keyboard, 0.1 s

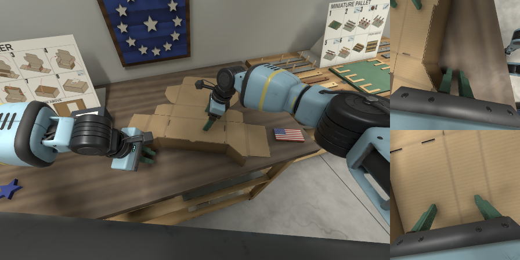R 49 494 438, -31 95 4, 12 0 99, 89. L -145 467 247, 35 91 23, -10 29 -95, 16. Base. Head 4 53. Camera 512, 0 79 61, 100 0 0

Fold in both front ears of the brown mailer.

L> a3 f1 s1
